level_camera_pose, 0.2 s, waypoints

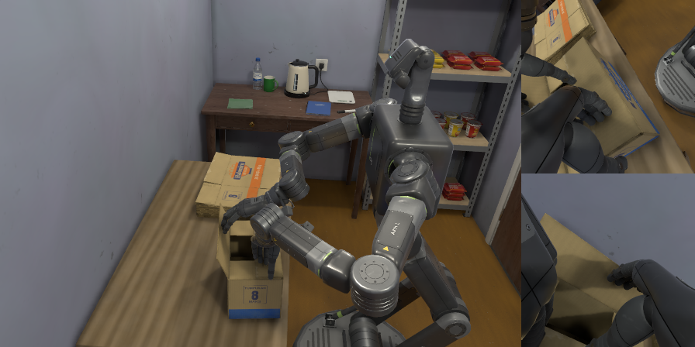R -31 827 1049, -24 97 -1, -97 -24 0, 96, tips 15 -8 124, 21 101 125, 4 104 125, -13 104 121, -28 103 103. L 52 850 922, 0 98 -19, 1 -19 -98, 61, tips 15 -9 124, 21 -86 126, 4 -84 125, -12 -85 122, -27 -86 109. Base. Camera 1042, 1 51 86, 100 -3 0
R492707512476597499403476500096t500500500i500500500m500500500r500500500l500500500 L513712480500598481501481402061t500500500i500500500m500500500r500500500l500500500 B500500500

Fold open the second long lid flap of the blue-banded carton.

R497705508486599499401486497070t500514500i500486500m500488500r500487500l500491504 L509710477501599488505488401062i500499500
